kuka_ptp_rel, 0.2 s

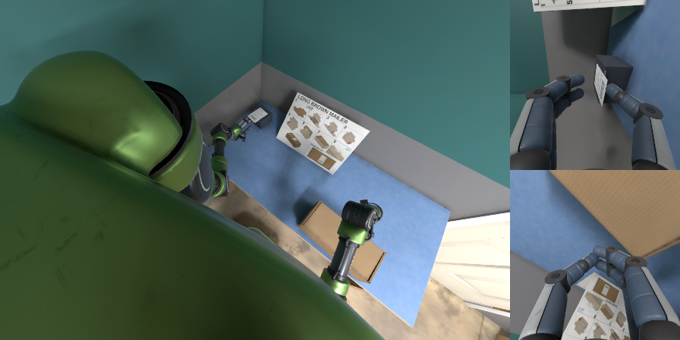R joints -16 -12 122 -39 -76 -117, 470 -187 1041, 26 0 -97, -68 70 -19, 0, tips 0 -3 144, 12 5 146, -12 6 146. L joints 45 12 67 37 -57 -66, 600 517 962, 98 -11 -17, -17 1 -98, 31, tips 0 24 145, 12 -23 146, -12 -23 146. Torso joints 794. Base. Camera 81 46 1778, 33 28 -90, 64 -77 0

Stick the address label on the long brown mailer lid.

R: PTP_REL {A1 0.38, A2 -0.26, A3 0.24, A4 0.26, A5 0.28, A6 -0.19}
L: PTP_REL {A1 -0.10, A2 -0.43, A3 0.81, A4 -0.17, A5 -0.15, A6 0.28}
L: GRIP(31.3)
SET_base({forward 7.1, left 30.1, turn_left 0.08})
